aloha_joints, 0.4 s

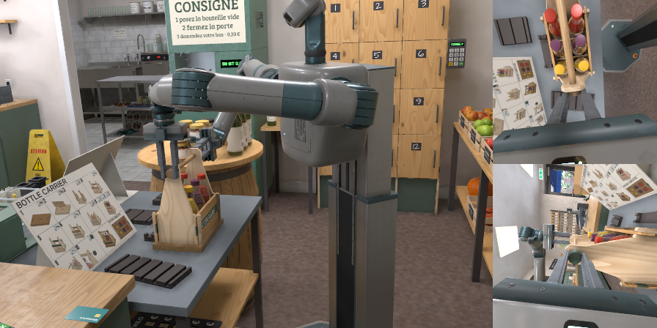R joints 60 106 -115 123 28 53 -66, 342 -376 271, 59 81 0, -4 3 -100, 31. L joints 101 -5 -98 92 -79 81 -31, 493 -167 271, -1 -1 -100, -81 59 0, 29. Torso joints 747. Base. Camera 816 1316 724, -35 -89 -28, -92 38 -5
[1.758, -0.080, -1.706, 1.600, -1.379, 1.406, -0.546, 0.22, 1.047, 1.846, -2.001, 2.153, 0.497, 0.920, -1.155, 0.24, 0.747, 0.000, 0.000, 0.000]

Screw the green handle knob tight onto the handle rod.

[1.758, -0.078, -1.706, 1.601, -1.379, 1.406, -0.546, 0.00, 0.817, 1.825, -1.831, 2.154, 0.573, 0.958, -0.173, 0.00, 0.747, 0.000, 0.000, 0.000]
